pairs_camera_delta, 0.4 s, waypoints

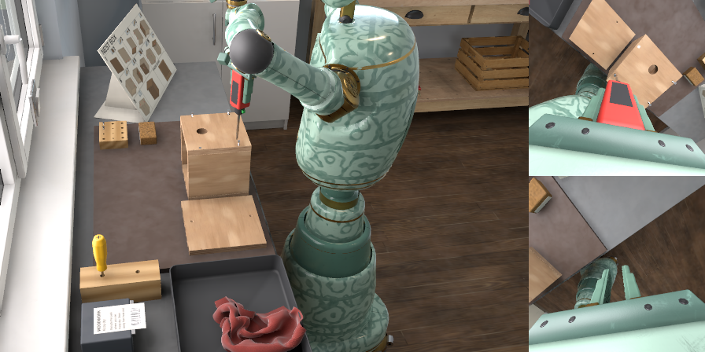R -103 -458 2167, -8 81 58, 17 -57 81, 20. L -64 -220 1717, -10 80 59, -64 -50 58, 42. Base. Camera 1215, 6 -80 -59

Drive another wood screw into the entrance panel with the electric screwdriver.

R: position x=+0 y=+1 z=+0 | L: position x=-10 y=-58 z=+16 rotation rx=+0.0 ry=+0.0 rz=+0.0 grip=-10
